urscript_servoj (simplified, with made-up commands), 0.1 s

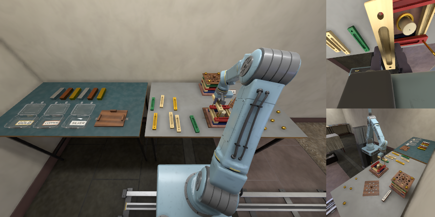R joints 23 33 4 99 -18 57 -34, 548 -180 178, 0 1 -100, 1 -100 -1, 27. Torso joints 507. Base. Camera 19 184 712, 66 0 -75, 0 -100 0
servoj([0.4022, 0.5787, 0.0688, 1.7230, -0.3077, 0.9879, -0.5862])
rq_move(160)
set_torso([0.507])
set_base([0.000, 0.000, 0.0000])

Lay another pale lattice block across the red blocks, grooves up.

servoj([0.4701, 0.5422, 0.0640, 1.7868, -0.2923, 0.9515, -0.6342])
rq_move(194)
